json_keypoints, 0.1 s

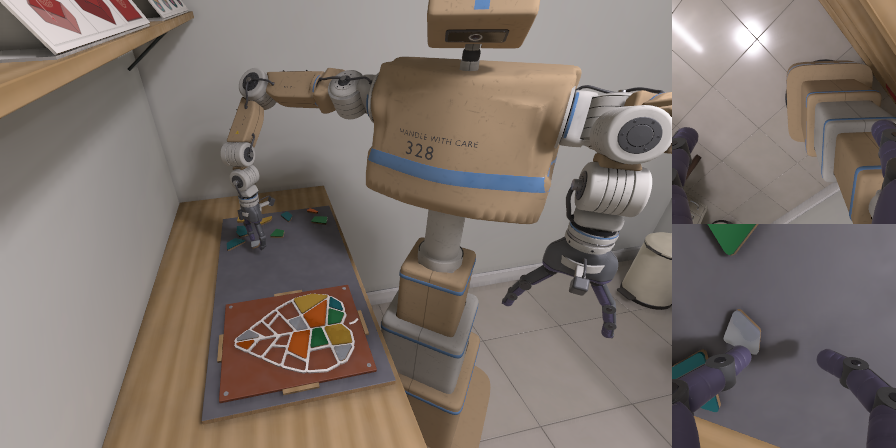R 157 -564 55, 0 1 -100, 39 92 1, 49, tips 0 -33 146, 0 33 146. L 324 260 285, 0 0 -100, 0 -100 0, 126, tips 0 75 146, 0 -74 147. Base. Camera 868 157 753, -72 -42 -55, -49 87 -3
{"right": {"points": [156.7, -565.1, 175.2, 143.0, -596.2, 55.0, 170.1, -532.5, 55.4], "thumb": [0.0, -33.0, 145.8], "index": [0.0, 32.7, 146.4]}, "left": {"points": [324.2, 260.0, 404.6, 324.0, 186.9, 284.7, 323.8, 333.0, 284.6], "thumb": [0.0, 74.6, 146.0], "index": [0.0, -74.0, 146.6]}, "base": [0.0, 0.0, 0.000]}

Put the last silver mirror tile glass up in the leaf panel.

{"right": {"points": [142.2, -592.5, 173.5, 126.3, -623.7, 53.5, 158.0, -561.6, 53.4], "thumb": [0.0, -32.5, 145.8], "index": [0.0, 33.4, 146.4]}, "left": {"points": [324.1, 260.2, 404.6, 324.0, 187.0, 284.7, 323.8, 333.1, 284.6]}}
